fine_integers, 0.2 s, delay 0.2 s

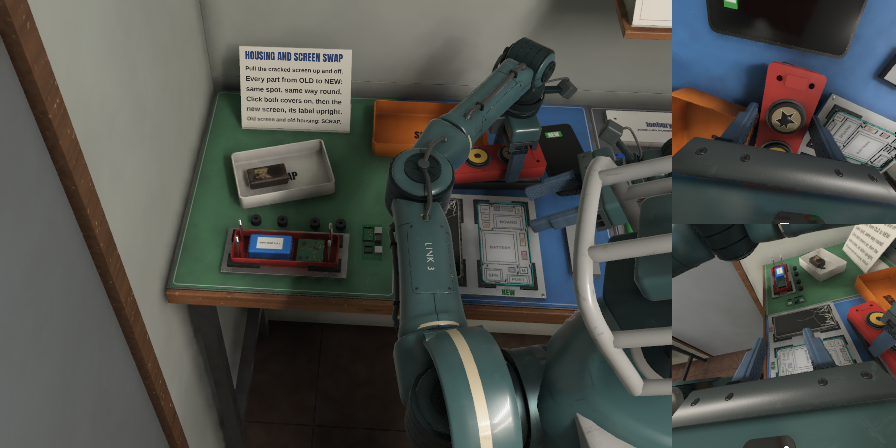R 364 4 148, 20 84 -51, 97 -23 -1, 52. L 562 -30 44, 0 0 -100, -100 6 0, 70. Base. Camera -308 417 1010, 62 -11 -77, -17 -98 0
36439,422,14784,-18016,-14182,-10243,5242,56162,-3037,4380,-21514,22834,-16,6996,0,0,0

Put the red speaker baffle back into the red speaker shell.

36461,406,14789,-18016,-14182,-10242,5242,56179,-3014,4568,-21563,22884,-97,4923,-4,-3,0
